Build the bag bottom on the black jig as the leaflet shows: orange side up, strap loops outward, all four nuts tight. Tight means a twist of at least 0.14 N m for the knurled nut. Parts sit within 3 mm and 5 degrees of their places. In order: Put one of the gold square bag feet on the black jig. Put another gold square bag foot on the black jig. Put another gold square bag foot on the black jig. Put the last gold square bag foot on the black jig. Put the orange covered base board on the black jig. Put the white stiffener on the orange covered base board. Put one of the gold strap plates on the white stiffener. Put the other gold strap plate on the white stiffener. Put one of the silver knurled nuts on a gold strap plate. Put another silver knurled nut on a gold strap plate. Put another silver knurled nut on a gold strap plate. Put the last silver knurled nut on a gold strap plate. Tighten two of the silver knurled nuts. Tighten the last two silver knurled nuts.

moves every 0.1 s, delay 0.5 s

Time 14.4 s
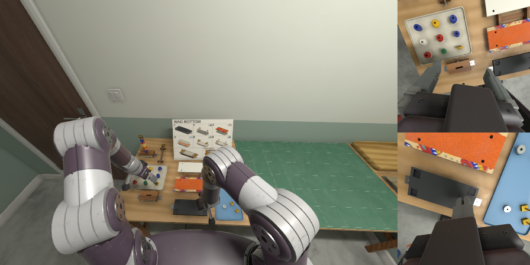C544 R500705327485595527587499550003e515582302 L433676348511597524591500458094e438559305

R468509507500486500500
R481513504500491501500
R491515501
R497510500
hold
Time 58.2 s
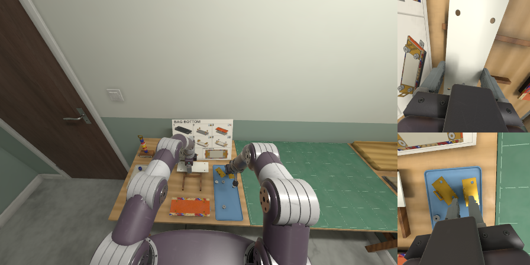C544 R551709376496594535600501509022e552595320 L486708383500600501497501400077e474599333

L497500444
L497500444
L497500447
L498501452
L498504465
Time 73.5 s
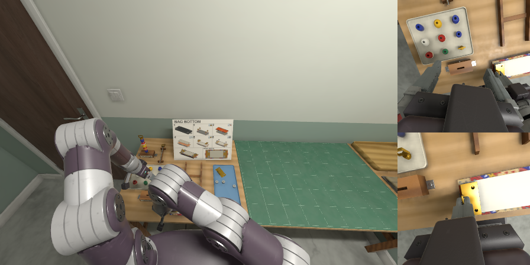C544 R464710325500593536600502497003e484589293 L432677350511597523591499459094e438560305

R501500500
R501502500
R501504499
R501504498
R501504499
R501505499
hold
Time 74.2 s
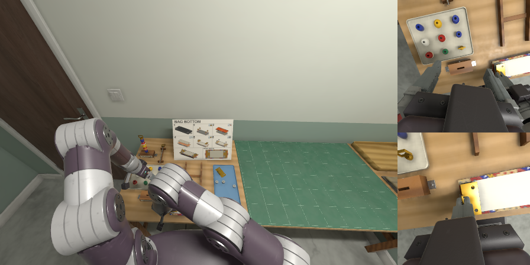C544 R464709325500593536600502497003e484589293 L432677350511597523591499459094e438560305

R501501499
hold
hold
R501499499500500500518
hold
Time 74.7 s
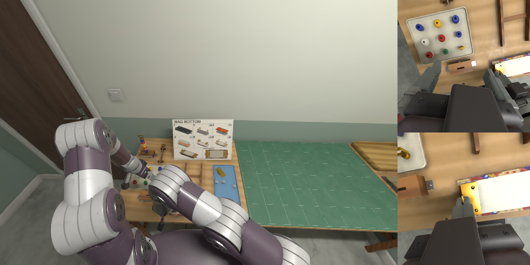C544 R464712325500593536600502497003e483592294 L432677350511597523591500459094e438560305

hold
hold
hold
hold
hold
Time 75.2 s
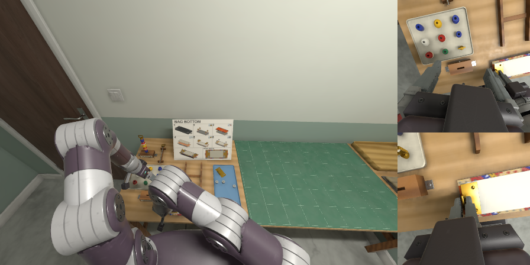C544 R464712325500593536600502497021e483592294 L432677350511597523591499459094e438560305

R501494499
R502486499
R508478504501498500500
R516474511501496501500
R527479521501494501500
R536490528501492501500
R541498531500490500500
R542500531499490500500
R542499531499490499500
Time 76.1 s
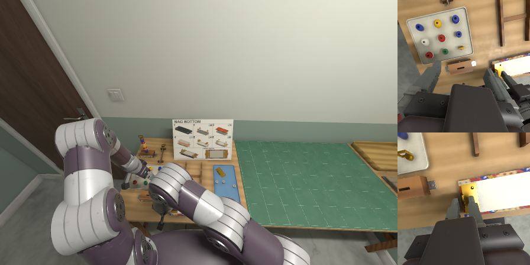C544 R466706327499593536600502499021e487584295 L432677350511597523591499459094e438560305

R542499531499490499500
R542499531498490498500
R542500531496490497500
R542500531495490496500
R543500530494490496500
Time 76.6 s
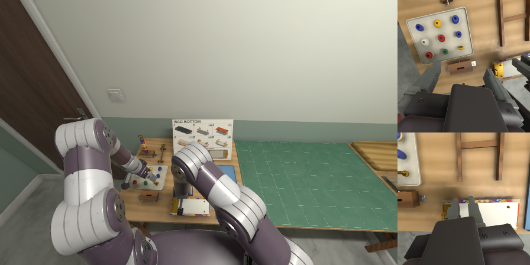C544 R484702342492593535599503514021e503581310 L431677350511597523591499459094e438560305

R543500529492490496500
R544500529491490495500
R545500529490490494500
R544500530490491494500
R539503526490492494500
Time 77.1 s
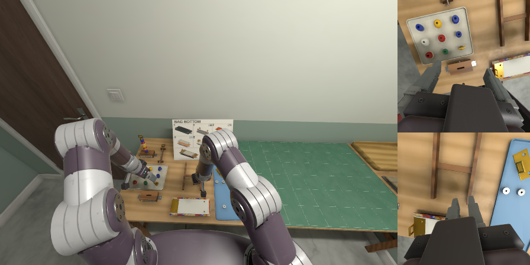C544 R505702359490596527595500532021e523581323 L431677349511597523591500459094e438560305

R532509521491493495500
R520513513494495496500
R510515506
R503511502
R500505500
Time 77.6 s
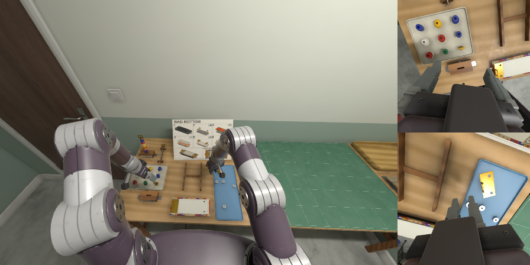C544 R527703375496600508587500549021e538590331 L431677349511597523591500459094e438560304

hold
hold
hold
hold
R500505499
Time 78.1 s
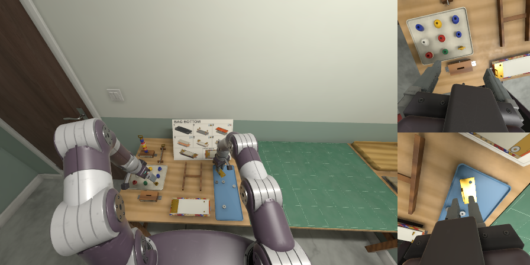C544 R535709380500600500584500554021e541599334 L431677349511597523591500459094e438560304

R499512499500501500500
R499517499
R500519499
R500516499
R500512498
R500505499
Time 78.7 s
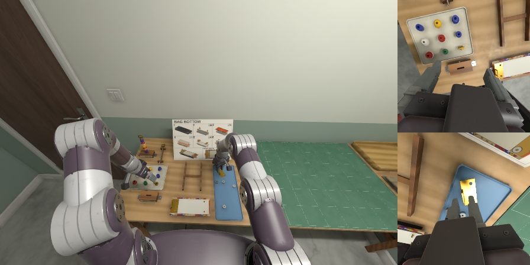C544 R534711380500600500584500553021e540601335 L431677349511597523591500459094e438560305

hold
hold
hold
R501499499500500500478
hold
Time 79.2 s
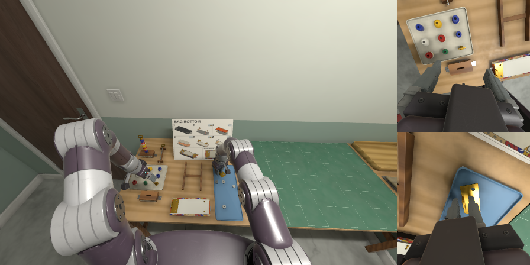C544 R534719380500600500585500553021e540608335 L431677349511597523591500459094e437560304

hold
hold
hold
hold
hold
hold
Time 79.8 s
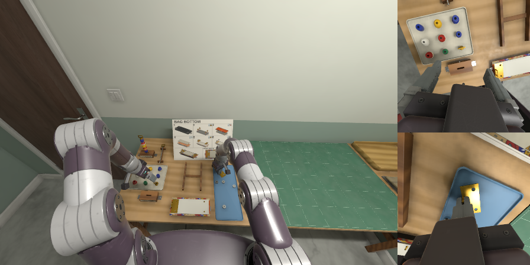C544 R534719380500600500585500553004e540608335 L431677349511597523591500459094e438560304

R500495499
R500486499
R500474497
R499462492500499499500
R497464489500495499500
R497477488499488498500
R498489489499482498500
R498494489499480498500
R497496488500480499500
R496497486500481498500
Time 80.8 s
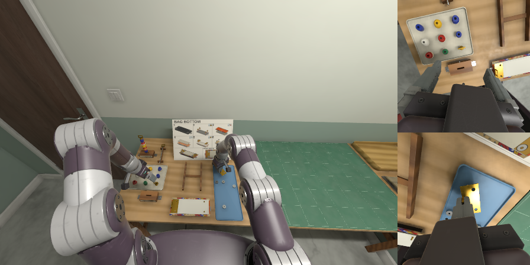C544 R534707379501600501584499554004e539594333 L431677349511597523591500459094e437560304

R496497484499481498500
R496498484499480498500
R496499484499480498500
R495499485499481498500
R496499484499481498500
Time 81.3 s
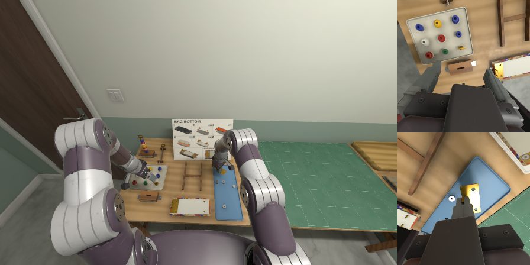C544 R532703373503600501562497578004e537589330 L431677349511597523591499459094e437560304

R496499484499481499500
R496499484499481499500
R495499485498480499500
R495499484498480499500
R495499484498481499500
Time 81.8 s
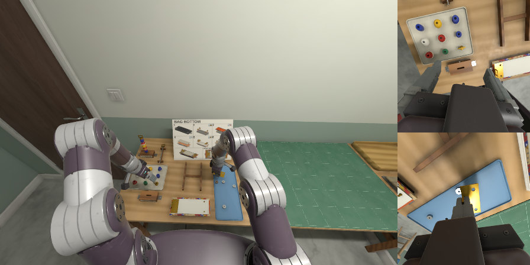C544 R529702365507600502531496595004e533585328 L431677349511597523591500459094e438560305

R496499484498481499500
R496499483498481499500
R495499484498481500500
R495499484498481500500
R495499484498480500500
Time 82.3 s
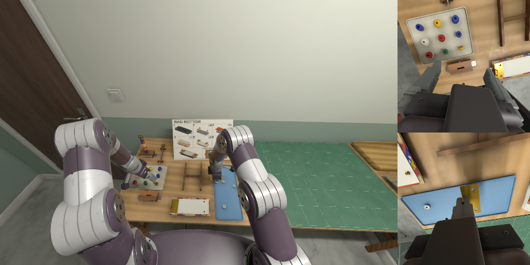C544 R527702358509600502496498600004e530582326 L431677349511597523591500459094e438560305

R495499484498480501500
R496499484498481501500
R496499484498481501500
R495499484498481501500
R495499484498481501500
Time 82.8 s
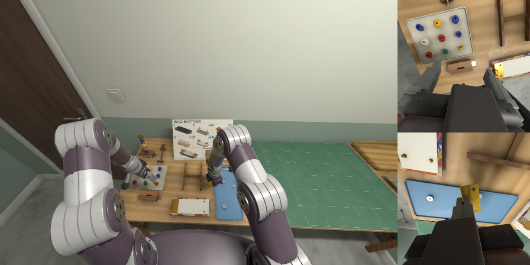C544 R524702350509600502461502592004e527580323 L431677349511597523591500459094e438560305

R495499484498481501500
R495499484498480502500
R495500483498481502500
R495500483499481502500
R495500483499480502500
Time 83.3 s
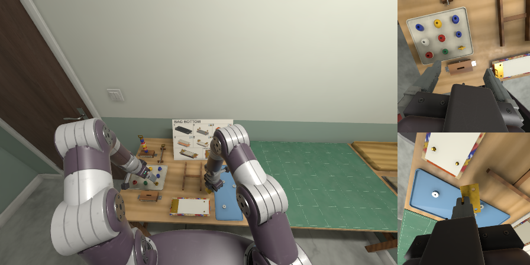C544 R521702342507600502431504573004e524578321 L431677349511597523591500459094e438560305

R495500483499480503500
R495502484499481503500
R496504485499481502500
R497505486499482502500
R498505489499484502500
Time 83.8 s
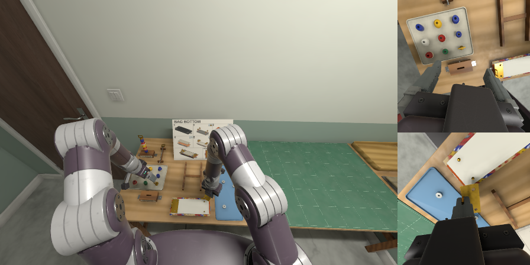C544 R518702334505600501410504544004e522576319 L431677349511597523591500459094e438560305

R499508491499489501500
R499513493500495501500
R499512494
R500506496
hold
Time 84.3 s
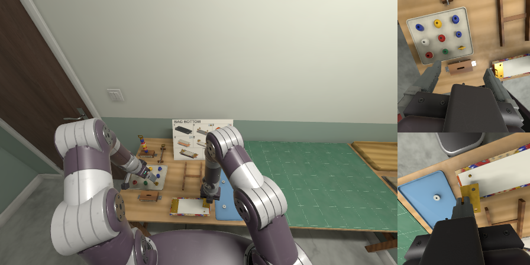C544 R515704327501600500401501511004e519577318 L431677350511597523591499459094e438560305

hold
hold
R502501499500499500500
R502503498
R502504498
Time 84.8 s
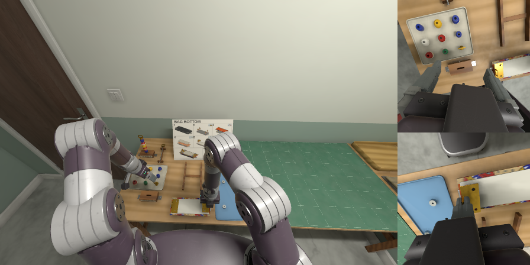C544 R515709325500600500400500504004e519582317 L431677350511597523591499459094e438560305

R501504499
R501505499
R500505500
R501505499
R501503499
hold
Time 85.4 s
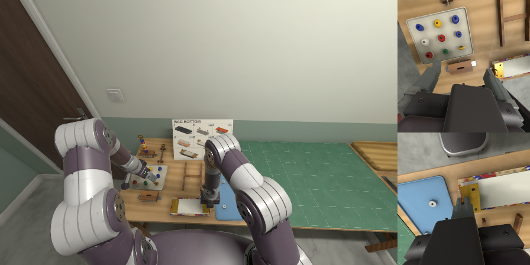C544 R515711324500600500400500503004e519584317 L431677350511597523591500459094e438560305

hold
R501499499500500501523
hold
hold
hold
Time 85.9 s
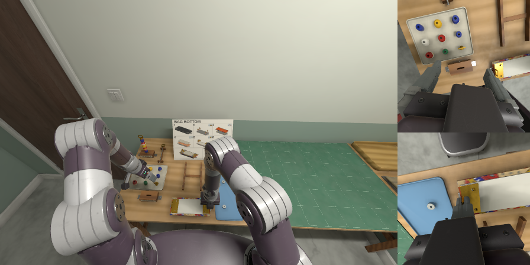C544 R515713325500600500400500503004e519586317 L431677350511597523591499459094e438560305

hold
hold
hold
R501494499
R501487499
R503479502501502499500
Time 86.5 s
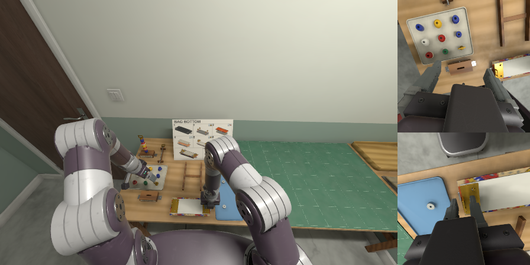C544 R515713325499600500400499503027e519586318 L431677350511597523591500459094e438560305

R506475506501505498500
R509480510501510497500
R512489513501515497500
R514496516501517496500
R514499519502518496500
R514499519502518497500
R514499519502518497500
